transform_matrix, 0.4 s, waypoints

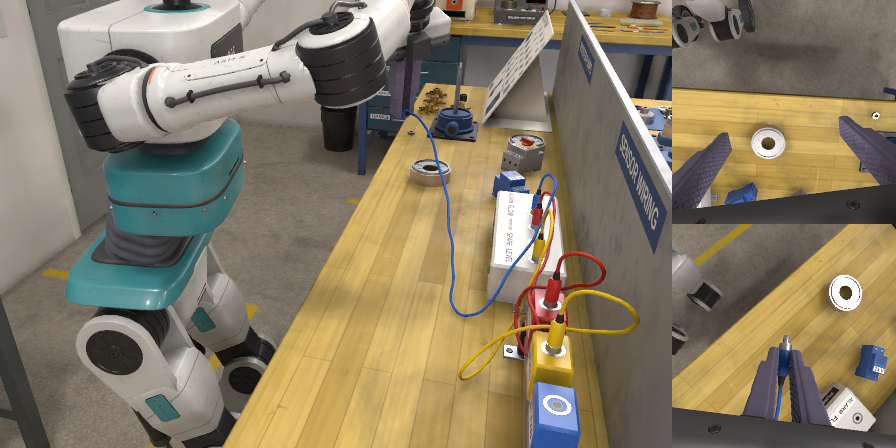R 429 68 240, 0 34 -94, 88 44 16, 13. L 396 367 284, 0 0 -100, 0 100 0, 128. Base. Camera 382 -936 548, -6 88 -48, 100 7 0
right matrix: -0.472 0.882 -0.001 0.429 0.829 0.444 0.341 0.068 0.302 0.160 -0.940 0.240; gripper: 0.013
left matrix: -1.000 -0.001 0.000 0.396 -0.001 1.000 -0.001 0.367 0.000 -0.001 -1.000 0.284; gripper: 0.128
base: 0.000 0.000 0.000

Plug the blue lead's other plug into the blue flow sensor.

right matrix: -0.655 0.727 0.207 0.458 0.754 0.645 0.120 -0.077 -0.047 0.235 -0.971 0.273; gripper: 0.000
left matrix: -1.000 -0.002 0.000 0.396 -0.002 1.000 -0.001 0.367 0.000 -0.001 -1.000 0.284
